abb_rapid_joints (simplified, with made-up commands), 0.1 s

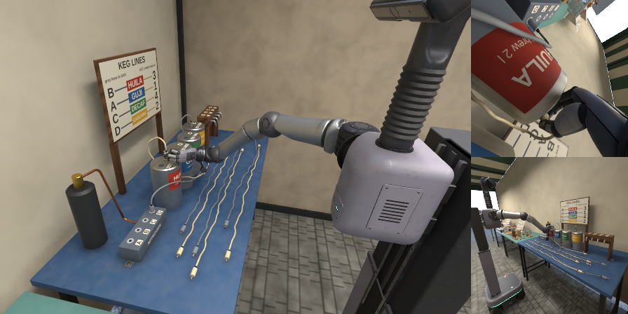R joints 88 36 20 47 -74 64 -52, 702 -328 225, 98 -20 2, 19 97 17, 8, tips 8 29 104, 19 50 106, 4 49 106, -8 36 47. Torso joints 809. Base. Camera 289 523 726, 14 -87 -48, -98 -18 5
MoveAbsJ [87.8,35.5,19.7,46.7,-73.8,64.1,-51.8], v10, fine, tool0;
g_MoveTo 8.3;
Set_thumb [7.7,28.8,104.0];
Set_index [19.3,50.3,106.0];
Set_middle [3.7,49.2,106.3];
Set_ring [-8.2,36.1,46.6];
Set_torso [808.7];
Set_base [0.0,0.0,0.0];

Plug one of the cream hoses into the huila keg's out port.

MoveAbsJ [85.0,34.8,19.7,43.6,-73.8,63.9,-49.9], v150, fine, tool0;
g_MoveTo 0.0;
Set_thumb [14.0,47.1,97.5];
Set_index [17.7,38.3,101.5];
Set_middle [4.4,38.4,100.7];
Set_ring [-8.2,36.2,46.5];
Set_torso [807.8];
Set_base [0.0,-0.2,0.0];
